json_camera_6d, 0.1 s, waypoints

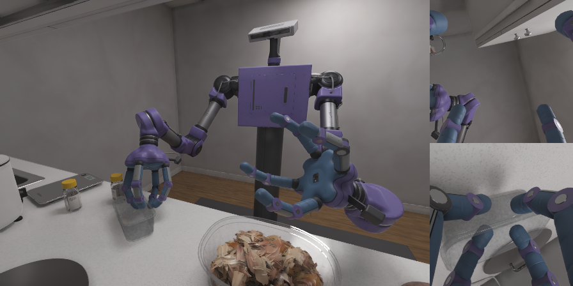R -207 182 598, 7 95 -31, -11 -30 -95, 39, tips 0 -30 178, 28 0 178, 0 29 178, -29 0 177. L 111 19 381, -87 -46 -19, 40 -43 -81, 159, tips 0 89 179, 89 0 179, 0 -90 179, -90 0 179. Camera 380, -1 -97 -25
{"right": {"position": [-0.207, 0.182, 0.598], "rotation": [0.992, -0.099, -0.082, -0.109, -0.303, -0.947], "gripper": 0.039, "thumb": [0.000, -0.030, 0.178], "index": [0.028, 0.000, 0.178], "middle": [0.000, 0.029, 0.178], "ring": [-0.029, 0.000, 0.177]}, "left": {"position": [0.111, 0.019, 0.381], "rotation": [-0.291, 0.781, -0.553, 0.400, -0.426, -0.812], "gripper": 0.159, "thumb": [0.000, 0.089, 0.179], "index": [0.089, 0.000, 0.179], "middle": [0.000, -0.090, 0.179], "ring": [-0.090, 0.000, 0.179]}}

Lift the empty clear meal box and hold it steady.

{"right": {"position": [-0.209, 0.192, 0.598], "rotation": [0.991, -0.092, -0.092, -0.116, -0.306, -0.945], "gripper": 0.038, "thumb": [0.000, -0.028, 0.178], "index": [0.026, 0.000, 0.178], "middle": [0.000, 0.026, 0.177], "ring": [-0.027, 0.000, 0.177]}, "left": {"position": [0.111, 0.019, 0.381], "rotation": [-0.283, 0.778, -0.561, 0.393, -0.440, -0.808], "gripper": 0.159, "thumb": [0.000, 0.089, 0.179], "index": [0.089, 0.000, 0.179], "middle": [0.000, -0.089, 0.179], "ring": [-0.089, 0.000, 0.179]}}
